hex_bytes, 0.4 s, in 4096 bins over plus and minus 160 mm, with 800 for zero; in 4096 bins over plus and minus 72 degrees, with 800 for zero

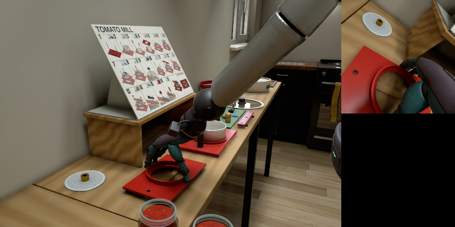R -11 368 670, -1 100 0, -80 -1 60, 96, tips 15 -21 119, 21 113 121, 4 113 122, -13 110 120, -28 105 102. Base. Camera 395, 0 29 96, 100 0 0

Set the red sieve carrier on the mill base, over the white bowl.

8008008008008008000008008A082C7F378382D7FF79E81C7FF7DE80B7FC7F6814800800800
